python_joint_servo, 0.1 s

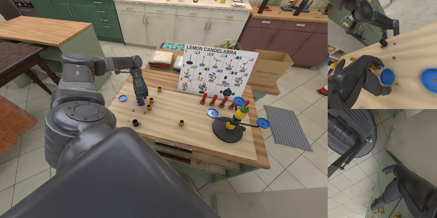R joints -32 12 1 117 1 -108 0, 38 -295 735, -86 -17 -48, 50 -10 -86, 96, tips 15 -12 123, 24 105 124, 6 106 125, -10 40 66, -21 39 60. L joints 55 74 -79 65 119 -91 -136, 307 518 870, 1 0 -100, 49 87 0, 65, tips 15 -7 125, 23 -87 126, 6 -87 125, -10 -40 65, -21 -39 59. Torso joints 371. Base. Head 44 53. Camera 43 54 1454, 43 41 -80, 69 -72 0
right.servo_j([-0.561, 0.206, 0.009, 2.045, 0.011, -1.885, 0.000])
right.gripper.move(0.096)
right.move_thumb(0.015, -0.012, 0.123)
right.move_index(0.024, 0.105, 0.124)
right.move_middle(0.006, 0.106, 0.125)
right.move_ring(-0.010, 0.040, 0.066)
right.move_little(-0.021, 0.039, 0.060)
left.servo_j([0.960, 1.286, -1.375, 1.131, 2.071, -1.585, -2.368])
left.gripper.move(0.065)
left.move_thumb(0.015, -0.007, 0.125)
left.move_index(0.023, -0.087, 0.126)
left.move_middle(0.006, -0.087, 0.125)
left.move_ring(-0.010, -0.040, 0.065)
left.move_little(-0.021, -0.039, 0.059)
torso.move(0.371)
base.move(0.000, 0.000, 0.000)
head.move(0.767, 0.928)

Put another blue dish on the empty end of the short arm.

right.move_index(0.023, 0.106, 0.124)
right.move_little(-0.022, 0.039, 0.061)
left.servo_j([0.945, 1.261, -1.379, 1.105, 2.062, -1.574, -2.384])
left.gripper.move(0.055)
left.move_thumb(0.015, -0.014, 0.125)
left.move_index(0.023, -0.079, 0.126)
left.move_middle(0.006, -0.078, 0.125)
left.move_ring(-0.010, -0.040, 0.067)
left.move_little(-0.021, -0.039, 0.060)
